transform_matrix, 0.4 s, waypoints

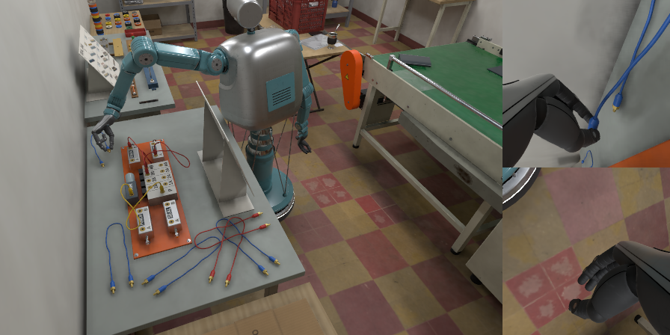R -21 -416 363, -68 -22 -70, 73 -11 -67, 25, tips 15 27 124, 21 67 125, 4 67 126. L 138 770 873, -70 12 -70, -8 -99 -10, 3, tips 12 -33 124, 16 -57 125, 6 -45 64. Base. Camera -1139 1018 1795, 57 -48 -67, -63 -78 2
right matrix: -0.073 0.731 -0.679 -0.021 0.969 -0.109 -0.221 -0.416 -0.236 -0.674 -0.700 0.363; gripper: 0.025; thumb: 0.015 0.027 0.124; index: 0.021 0.067 0.125; middle: 0.004 0.067 0.126
left matrix: 0.711 -0.076 -0.699 0.138 0.016 -0.992 0.124 0.770 -0.703 -0.099 -0.704 0.873; gripper: 0.003; thumb: 0.012 -0.033 0.124; index: 0.016 -0.057 0.125; middle: 0.006 -0.045 0.064
base: 0.000 0.000 0.000

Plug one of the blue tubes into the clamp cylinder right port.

right matrix: -0.082 0.729 -0.679 -0.021 0.968 -0.103 -0.228 -0.416 -0.236 -0.676 -0.698 0.363; middle: 0.004 0.067 0.125
left gripper: 0.001; thumb: 0.014 -0.040 0.122; index: 0.017 -0.051 0.123
base: -0.001 0.000 0.000
